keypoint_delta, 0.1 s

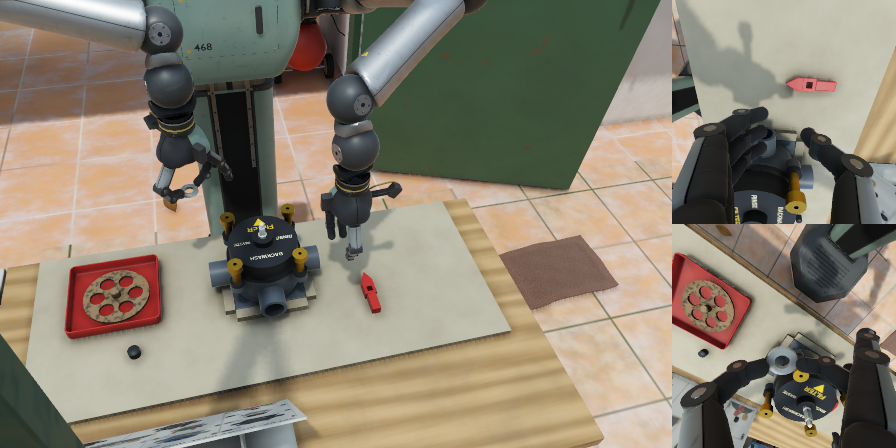R -243 729 756, -1 100 0, 61 0 80, 27, tips 0 -25 129, 23 86 142, 0 20 131, -23 78 145. L 57 794 696, 0 100 0, 24 0 -97, 38, tips 0 28 145, 23 -27 147, 0 -27 147, -23 -27 146. Base. Camera 930, 3 73 68, 100 -4 0

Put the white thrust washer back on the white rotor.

R544484480504500516496499484t500509496i500503498m500486493r500500500 L515518491530499507475500489t500501500i500500500m500500500r500500500
